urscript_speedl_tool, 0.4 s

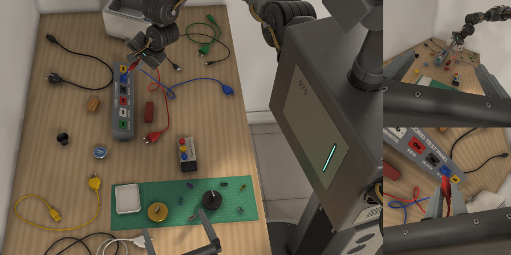R -177 1106 1033, -47 85 25, -73 -53 43, 16. L -32 896 385, -35 7 93, 94 -2 35, 110. Camera 1263, 0 82 58, 100 0 0

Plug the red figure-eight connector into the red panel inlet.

speedl(in_tool([0.067, -0.013, -0.009, -0.02, -0.12, -0.24]), a=5) # right
rq_move(255) # right
speedl(in_tool([0.000, 0.000, 0.000, 0.00, 0.00, 0.00]), a=5) # left
rq_move(0) # left
